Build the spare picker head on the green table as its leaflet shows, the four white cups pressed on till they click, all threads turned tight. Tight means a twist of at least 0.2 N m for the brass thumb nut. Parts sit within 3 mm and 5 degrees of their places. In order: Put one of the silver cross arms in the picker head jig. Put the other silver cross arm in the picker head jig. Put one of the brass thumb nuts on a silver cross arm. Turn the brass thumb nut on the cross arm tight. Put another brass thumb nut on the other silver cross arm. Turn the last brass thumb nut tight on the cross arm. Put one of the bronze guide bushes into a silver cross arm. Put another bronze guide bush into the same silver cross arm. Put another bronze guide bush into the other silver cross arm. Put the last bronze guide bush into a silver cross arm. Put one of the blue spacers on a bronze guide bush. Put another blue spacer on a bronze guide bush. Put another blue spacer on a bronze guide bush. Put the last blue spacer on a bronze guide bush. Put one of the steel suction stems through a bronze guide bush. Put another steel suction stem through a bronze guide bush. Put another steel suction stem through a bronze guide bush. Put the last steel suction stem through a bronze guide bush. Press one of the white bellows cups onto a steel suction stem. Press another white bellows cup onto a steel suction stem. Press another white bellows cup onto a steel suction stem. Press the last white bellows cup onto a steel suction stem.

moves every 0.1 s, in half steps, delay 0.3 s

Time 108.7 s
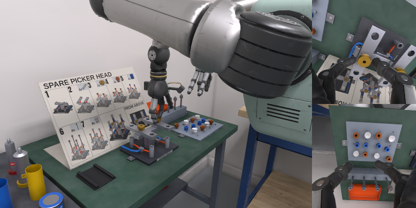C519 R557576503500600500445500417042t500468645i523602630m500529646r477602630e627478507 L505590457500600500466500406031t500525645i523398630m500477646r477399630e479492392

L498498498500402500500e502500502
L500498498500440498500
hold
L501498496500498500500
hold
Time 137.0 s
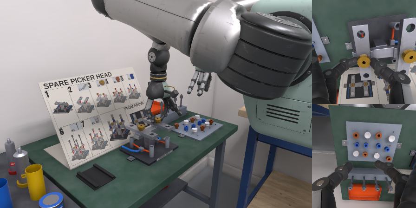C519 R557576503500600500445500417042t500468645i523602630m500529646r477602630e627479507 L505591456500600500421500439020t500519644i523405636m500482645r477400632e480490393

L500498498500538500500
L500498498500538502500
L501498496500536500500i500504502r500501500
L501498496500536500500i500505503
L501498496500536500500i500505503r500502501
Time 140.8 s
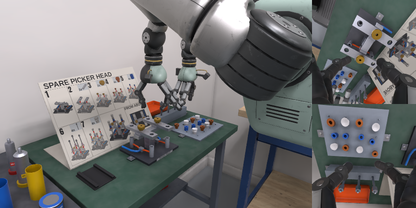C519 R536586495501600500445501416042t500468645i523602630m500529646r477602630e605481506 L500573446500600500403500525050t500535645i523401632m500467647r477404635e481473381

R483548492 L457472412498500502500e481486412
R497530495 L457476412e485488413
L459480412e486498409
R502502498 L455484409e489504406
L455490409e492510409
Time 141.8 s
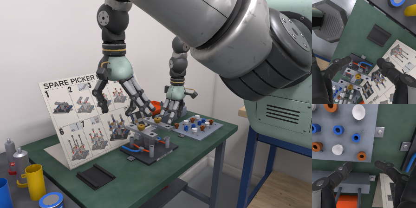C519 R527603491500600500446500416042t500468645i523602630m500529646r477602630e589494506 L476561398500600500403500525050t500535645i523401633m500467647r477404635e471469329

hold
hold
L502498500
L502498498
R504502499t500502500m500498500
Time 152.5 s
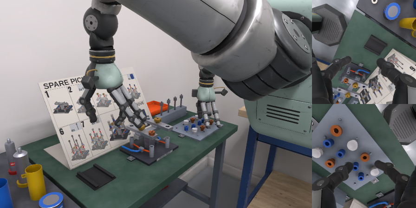C519 R556603488500600500521500402041t500470644i523602629m500528646r477603629e616497513 L472564390500600500403500525050t500535645i523401633m500467647r477404635e471473318

R502518498t500502500m500499500e499526504
Rt500503499i500499501m500494498r500499501e504518503
Rt500500501i500500499m500499500r500500499
Rt500503501m500496501
R500500498t500503501r500501499
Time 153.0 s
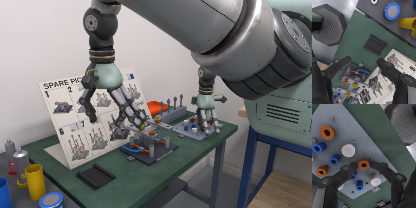C519 R556611487500600500521500402023t500478644i523602629m500519646r477602629e614503514 L472564390500600500403500525050t500535645i523401633m500467647r477404635e470473318

Rt500505500
Rt500502499i500503497m500496498r500503498
R502496498t500505498i500501499m500490496r500499500
R502486498t500507497i500497502m500487494r500495504
R500474498i500495504m500488495r500494505
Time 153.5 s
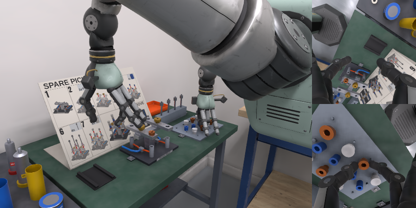C519 R556611487500600500521500402019t500481645i523599633m500517647r477600631e615504514 L472564390500600500403500525050t500535645i523401633m500467647r477404635e471473318

R499458496500506500500t500509497i500495504m500487495r500494505
R491446494500512500500i500497502m500488496r500494505e495464493
R475434485500518500500i500498501r500493505e476454489
R456430475500524500500r500494504e456454485
R438434465500528500500i500497502r500497502e438464483
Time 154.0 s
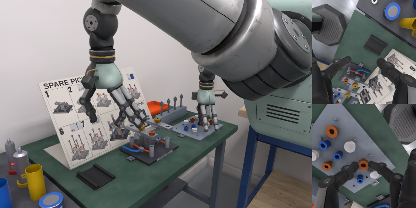C519 R556606487500600500519500402016t500481645i523592638m500515646r477595635e616501514 L472564390500600500403500525050t500535645i523401633m500467647r477404635e471473318

R427446458500528500500i500495503m500487495r500497502e425470478
R419454455500528500500e414464470
R417464454500528500500e413470466
R417472454498528500500e414484464
R414476452498528500500i500498501e412478453
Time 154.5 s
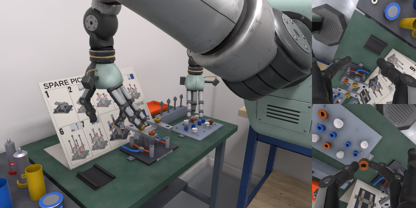C519 R540588479500600500494500400016t500481645i523586642m500516646r477588641e604490509 L472564390500600500403500525050t500535645i523401633m500467647r477404635e471473318

R414482452500526502500e415474446
R414484454500526502500e420486445
R414488454500528502500
R416492454500528500500i500498501
R416496454500528500500
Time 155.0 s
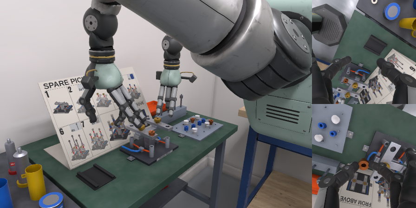C519 R516581466500600500468500405016t500481645i523583643m500516646r477587642e580483497 L471564390500600500403500525050t500535645i523401633m500467647r477404635e471473318

R417502454500528502500
R425506458500524502500e436514434
R436510464500520502500e445506431
R454514474502516502500e460508447
R475516485500512502500e475514470
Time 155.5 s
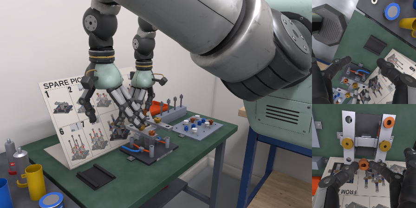C519 R494580455501600500446500416016t500481645i523582644m500516646r477587642e559486481 L471564390500600500403500525050t500535645i523401633m500467647r477404635e471473318

R491510496
R500502500
hold
hold
hold
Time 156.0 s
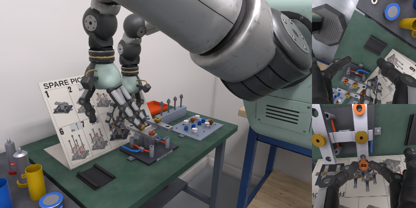C519 R482584449500600500435500424016t500481645i523582644m500516646r477587642e550488470 L471564390500600500403500525050t500535645i523401633m500467647r477404635e471473318

hold
R504498501
R505498503
hold
hold
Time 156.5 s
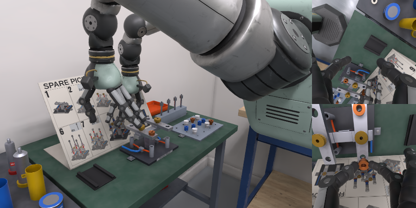C519 R482584448500600500435500424016t500481645i523582644m500516646r477587642e550488470 L471564390500600500403500525050t500535645i523401633m500467647r477404635e471473318

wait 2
R504504501
R504508501500500502500
R504510503
R504508503
R504508501
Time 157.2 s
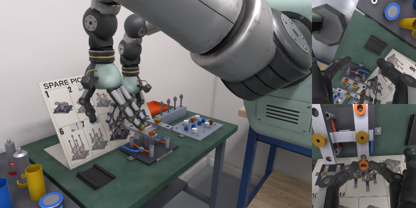C519 R482585449500600500435500424016t500481645i523582644m500516646r477587642e550488470 L471564390500600500403500525050t500535645i523401633m500467647r477404635e471473318

R504508499
R504508501
R504508501
R502508500
R502508500
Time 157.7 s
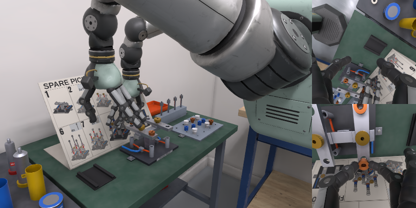C519 R482588449499600499435499424016t500481645i523582644m500516646r477587642e550490471 L471564390500600500403500525050t500535645i523401633m500467647r477404635e471473318

R504508501
R504508499
R504508499
R502506500
hold
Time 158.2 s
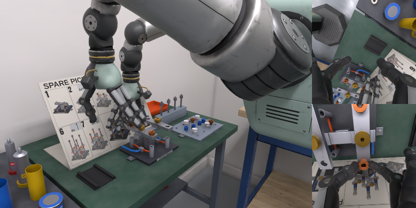C519 R482590449499600500435499424016t500481645i523582644m500516646r477587642e550491471 L471564390500600500403500525050t500535645i523401633m500467647r477404635e471473318

hold
hold
Rt500504499m500494498
Rt500501500m500500501
Rt500499500m500501500
hold
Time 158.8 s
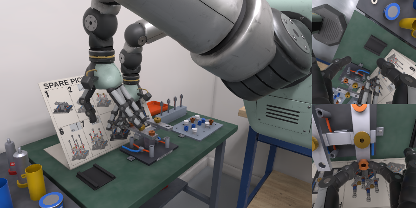C519 R482592449499600499435499424016t500481645i523582644m500515646r477587642e549492471 L471564390500600500403500525050t500535645i523401633m500467647r477404635e471473318

R504498499t500499499m500500499
R504494499t500499500m500501500
R504482501t500495500i500501499m500505500r500501499
R507472504500498500500t500491500i500511493m500509500r500508494
R526466513500494500500t500490500i500514492m500510500r500512491
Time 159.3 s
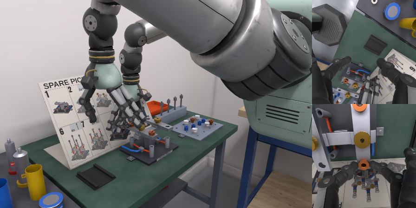C519 R482592449499600499435499424020t500480645i523582644m500517646r477587642e549492471 L471564390500600500403500525050t500535645i523401633m500467647r477404635e471473318

R545466528500488500500t500493500i500513491r500511492
R565474540500484500500i500511492r500509493
R582482549500480500500i500508493e563472560
R587490555500480500500r500503497e569474559
R589496555500480500500i500502498r500502498e570482555
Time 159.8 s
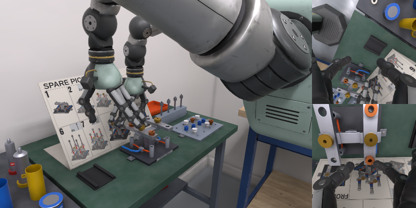C519 R487585452499600500439499421039t500471645i523594636m500527647r477596634e554487476 L471564390500600500403500525050t500535645i523401633m500467647r477404635e471473318

R589500553500478498500i500504496
R587502555500478498500i500504496
R587506555500480500500
R587508555500480500500i500504496
R589510555500480498500i500504496e577498534
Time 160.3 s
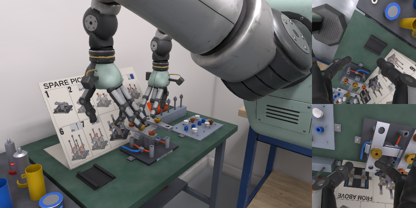C519 R510583466499600500456499410042t500469645i523599632m500529647r477602630e574481493 L472564390500600500403500525050t500535645i523401633m500467647r477404635e471473318

R589512555502480498500e578498528
R585514552502480500500e578504526
R587518553500478498500i500504496e585524532
R585520552500478498500e589540533
R587524553500480498500e589538524
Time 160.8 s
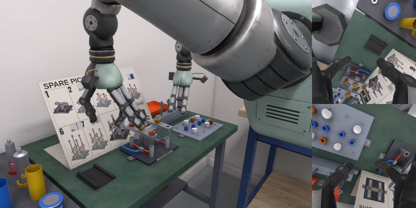C519 R533586481499600500474500403042t500469645i523599633m500529647r477602629e597481504 L472564390500600500403500525050t500535645i523401633m500467647r477404635e471473318

R583528552502480500500i500504496e581528513
R578532549502480500500e576528507
R571538541500482498500e569548510
R556542534500484498500i500504496e551552509
R536538522502488500500
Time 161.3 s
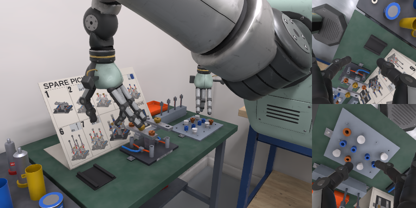C519 R556592496499600500494500400042t500469645i523598633m500529647r477602629e622488511 L472564390500600500403500525050t500535645i523401633m500467647r477404635e471473318

R518528510502492500500
R508516502i500506494
hold
R498498498i500504496
Ri500504496
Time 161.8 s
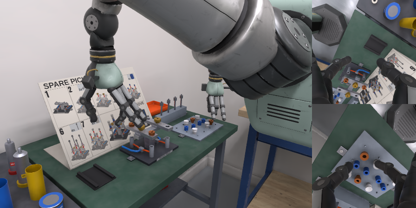C519 R569602504500600500508500400042t500469645i523598633m500529647r477602629e635499512 L472564390500600500403500525050t500535645i523401633m500467647r477404635e470473318

hold
Ri500504496
hold
hold
R500498498
Ri500504496
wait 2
R501516496t500503500m500497500e495512503
R503532495t500507500i500505496m500493500e495528505
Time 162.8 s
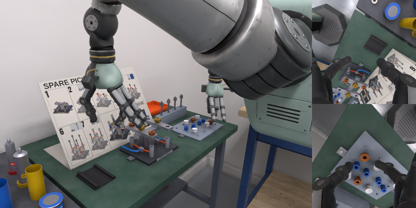C519 R569603504500600500508500400042t500469645i523598633m500529647r477602629e635499512 L472564390500600500403500525050t500535645i523401633m500467647r477404635e470473318

R503536496t500510500m500490500e491534506
R502530498t500512500m500489500e493526505
R502518498500500500500t500503499i500502498m500496499
Rt500506498i500499501m500491497r500496504
Rt500502500i500502498m500498500r500501500
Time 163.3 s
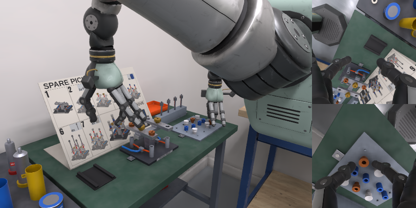C519 R569609504500600500508500400027t500476645i523601631m500521647r477602629e634503513 L472564390500600500403500525050t500535645i523401633m500467647r477404635e471473318

R500498498t500500501i500502498m500500501
Rt500503500i500501499m500496499r500500499
R500496498t500506498i500498502m500490496r500496503
R500486498t500508497i500495504m500488495r500493505
R501472496500496500500t500509497i500493505m500488496r500494505
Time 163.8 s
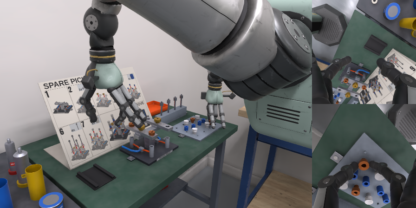C519 R569611504500600500508500400020t500480645i523600631m500517647r477601630e634505513 L472564390500600500403500525050t500535645i523401633m500467647r477404635e471473318

R497458493500482500500i500493505r500496503
R490444488500466500500i500493505
R477438473500448500500i500493504r500498501e476466497
R462440457500436498500i500494504e452448496
R451446449500432498500i500496503r500498501e438450495
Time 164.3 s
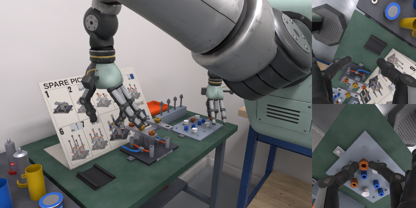C519 R569606503500600500514500401016t500482644i523593637m500516646r477591639e635503513 L472564390500600500403500525050t500535645i523401633m500467647r477404635e471473318

R446456444500432500500i500495502r500496502e434460493
R443464439500430500500i500499500r500496503
R443468439500430500500r500495502
R443472439500432500500i500497501r500497501
R441476439500432500500r500500499
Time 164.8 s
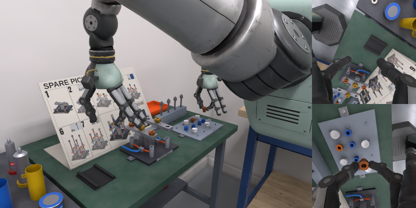C519 R558591492500600500566500425016t500482644i523585643m500516646r477587641e623492512 L472564390500600500403500525050t500535645i523401633m500467647r477404635e471473318

R440478437500430500500i500495502r500497501e418470473
R440482437500430500500i500496502r500495502e421472469
R442486437500432500500e423480468
R440488437498430500500e422484463
R440492437498430502500e425486458
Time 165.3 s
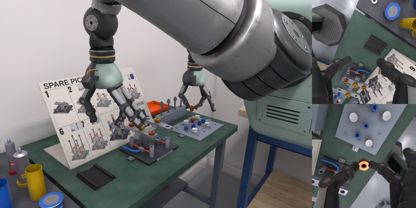C519 R540583474500600501599500488016t500482644i523580644m500516646r477582643e602483506 L472564390500600500403500525050t500535645i523401633m500467647r477404635e471473318

R440494437500430502500
R443500441500434500500e429504459
R448504446500440500500e436510462
R463510460500454502500
R481514476500470502500
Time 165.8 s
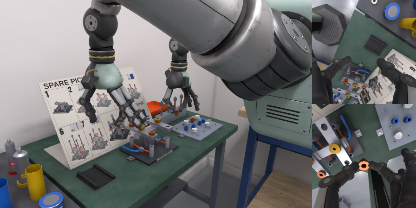C519 R524582459500600500588500547016t500482644i523577645m500516646r477578645e581478495 L472564390500600500403500525050t500535645i523401633m500467647r477404635e471473318

R494510491500484502500
hold
R504498501
hold
hold
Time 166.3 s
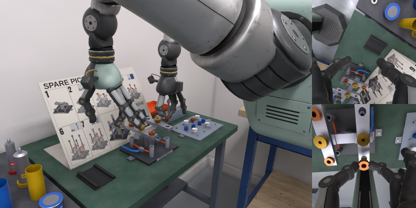C519 R515584449500600500564500577016t500482644i523577645m500516646r477578645e570480488 L471564390500600500403500525050t500535645i523401633m500467647r477404635e471473318

hold
R504498501
hold
R504498503
hold
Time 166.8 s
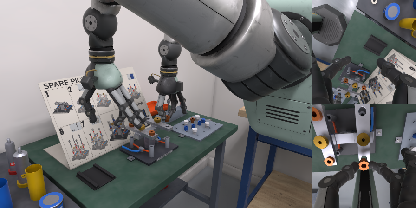C519 R515584449500600500564500576016t500482644i523577645m500516646r477578645e570480489 L471564390500600500403500525050t500535645i523401633m500467647r477404635e471473318

hold
hold
R504500499500500498500
R505504497501500496500
R505508495501500496500
R505510495501500496500
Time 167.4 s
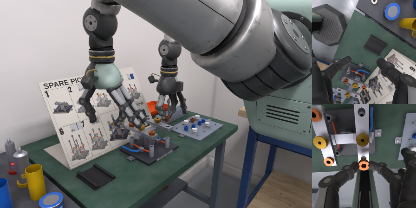C519 R515584450500600500565500576016t500482644i523577645m500516646r477578645e570480489 L471564390500600500403500525050t500535645i523401633m500467647r477404635e471473318

R505510497501500496500
R504510499
R504508499
R502508498
R502508498
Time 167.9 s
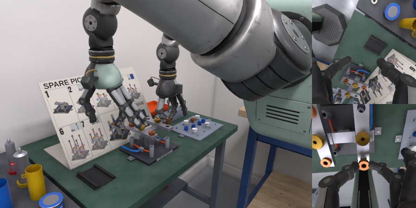C519 R515587449504600501565497576016t500482644i523577645m500516646r477578645e567481487 L471564390500600500403500525050t500535645i523401633m500467647r477404635e471473318

R502508500
R502506500
R504508501
R504508501
R504508501
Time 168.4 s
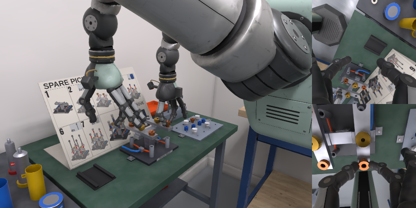C519 R515589449504600501564497576016t500482644i523577645m500516646r477578645e566483487 L471564390500600500403500525050t500535645i523401633m500467647r477404635e471473318

R502506500
hold
hold
Rt500506498m500490496
R504500501t500502500m500496499
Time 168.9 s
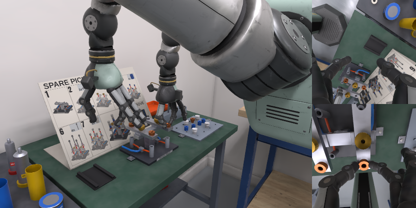C519 R515592449504600501564497576016t500482644i523577645m500516646r477578645e566484487 L471564390500600500403500525050t500535645i523401633m500467647r477404635e471473318

Rt500499500m500501500
hold
Rt500499500m500501500
R502494500m500501500
R504484501t500497500m500502500
R505472503500502500500t500493500i500507496m500506500r500507497
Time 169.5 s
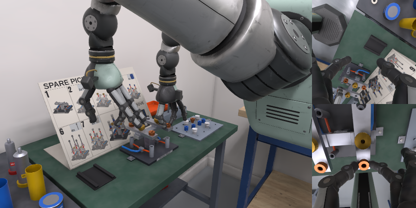C519 R515592449504600501564497576019t500481645i523577645m500517646r477578645e566484487 L471564390500600500403500525050t500535645i523401633m500467647r477404635e471473318

R514464519500510500500t500490500i500514492m500510500r500515492
R524462540500520500500i500519488m500509500r500516490
R538474563500530502500i500516490r500513491
R547488579502534502500i500512492r500511492
R551500588502534502500i500506495e570502545
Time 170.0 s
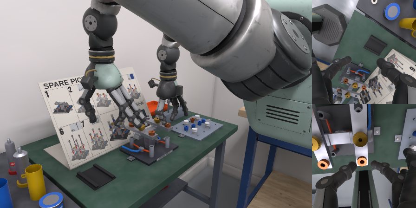C519 R516587450504600501567497574030t500475645i523583642m500523646r477585642e568482488 L471564390500600500403500525050t500535645i523401633m500467647r477404635e471473318

R551506590500534502500t500499500i500503497r500504496e573508542
R551512588500534500500i500503497e570516539
R551518588500536500500r500501499e568522536
R549522588502536502500r500502498e565524532
R550528586502536502500e564526527
